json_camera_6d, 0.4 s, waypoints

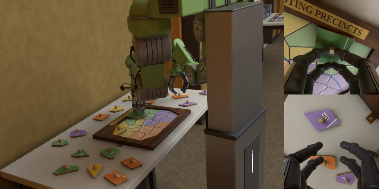R 209 -22 1815, 9 94 33, -97 16 -19, 36, tips 18 -26 146, 18 26 146, -18 26 146, -18 -26 146. L -12 78 1650, 9 94 33, 16 -34 93, 8, tips 18 12 146, 18 -12 146, -18 -6 146, -18 6 146. Base. Camera 657, -10 -94 -32
{"right": {"position": [0.209, -0.022, 1.815], "rotation": [0.228, 0.301, -0.926, -0.969, 0.162, -0.186], "gripper": 0.036, "thumb": [0.018, -0.026, 0.146], "index": [0.018, 0.026, 0.146], "middle": [-0.018, 0.026, 0.146], "ring": [-0.018, -0.026, 0.146]}, "left": {"position": [-0.012, 0.078, 1.650], "rotation": [-0.983, 0.036, 0.179, 0.157, -0.338, 0.928], "gripper": 0.008, "thumb": [0.018, 0.012, 0.146], "index": [0.018, -0.012, 0.146], "middle": [-0.018, -0.006, 0.146], "ring": [-0.018, 0.006, 0.146]}, "base": [0.000, 0.000, 0.000]}

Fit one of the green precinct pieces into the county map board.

{"right": {"position": [0.209, -0.023, 1.815], "rotation": [0.233, 0.302, -0.924, -0.968, 0.167, -0.189], "gripper": 0.036, "thumb": [0.018, -0.026, 0.146], "index": [0.018, 0.026, 0.146], "middle": [-0.018, 0.026, 0.146], "ring": [-0.018, -0.026, 0.146]}, "left": {"position": [-0.014, 0.077, 1.645], "rotation": [-0.964, 0.071, 0.254, 0.196, -0.451, 0.871], "gripper": 0.000, "thumb": [0.018, 0.006, 0.144], "index": [0.018, -0.003, 0.142], "middle": [-0.018, 0.003, 0.142], "ring": [-0.018, -0.003, 0.142]}, "base": [0.000, 0.000, 0.000]}
